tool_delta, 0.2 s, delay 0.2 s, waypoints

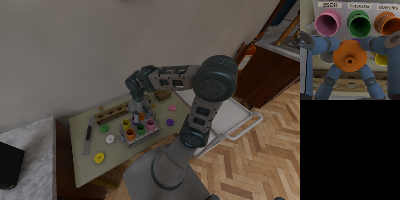R -56 574 375, 0 100 1, -97 0 24, 51, tips 0 -35 157, 35 0 157, 0 35 157, -35 0 157. Base. Camera 752, 0 76 65, 100 0 0

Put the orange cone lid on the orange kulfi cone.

R577540514500501500485t500506498i488500496m500489497r511500497 B500500500
